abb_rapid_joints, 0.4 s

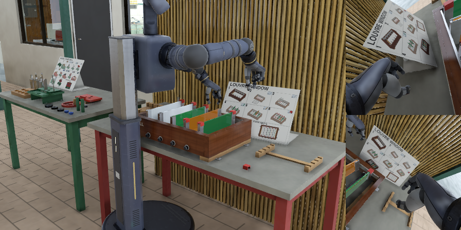R joints 74 118 -68 131 103 -55 -3, 341 -420 331, 0 0 -100, 96 30 0, 20, tips 15 22 124, 15 71 125, 7 44 74, -10 41 65, -21 39 59. L joints 70 37 -91 111 50 -53 37, 486 31 140, -1 1 -100, -69 72 1, 23, tips 15 -20 124, 15 -73 125, 6 -44 74, -10 -40 66, -22 -39 59. Torso joints 724. Base. Camera -855 -1612 683, 52 81 -28, 84 -54 -1
T_ROB_R: MoveAbsJ [74.5,117.6,-67.6,130.9,102.6,-54.7,-2.9], vmax, fine, tool0;
T_ROB_R: g_MoveTo 20.5;
T_ROB_R: Set_thumb [15.1,21.8,124.4];
T_ROB_R: Set_index [15.3,70.9,125.4];
T_ROB_R: Set_middle [6.5,43.6,73.8];
T_ROB_R: Set_ring [-10.2,40.6,65.5];
T_ROB_R: Set_little [-21.5,38.8,59.5];
T_ROB_L: MoveAbsJ [70.3,37.1,-90.7,111.1,49.5,-53.1,37.1], vmax, fine, tool0;
T_ROB_L: g_MoveTo 23.0;
T_ROB_L: Set_thumb [14.8,-20.4,123.9];
T_ROB_L: Set_index [15.5,-73.2,125.4];
T_ROB_L: Set_middle [6.1,-43.6,73.7];
T_ROB_L: Set_ring [-10.0,-40.0,65.9];
T_ROB_L: Set_little [-21.7,-39.4,59.3];
Set_torso [723.9];
Set_base [0.0,0.0,0.0];

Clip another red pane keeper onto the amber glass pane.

T_ROB_R: g_MoveTo 19.8;
T_ROB_R: Set_thumb [15.1,21.9,124.4];
T_ROB_R: Set_middle [6.5,42.8,73.3];
T_ROB_R: Set_ring [-10.2,40.6,65.6];
T_ROB_R: Set_little [-21.5,39.5,59.5];
T_ROB_L: MoveAbsJ [68.3,31.4,-89.8,92.5,48.9,-48.8,37.9], vmax, fine, tool0;
T_ROB_L: Set_thumb [14.9,-20.2,123.9];
T_ROB_L: Set_index [15.4,-72.9,125.4];
T_ROB_L: Set_middle [5.8,-43.9,73.2];
T_ROB_L: Set_ring [-10.0,-39.9,65.8];
T_ROB_L: Set_little [-21.5,-39.5,59.4];
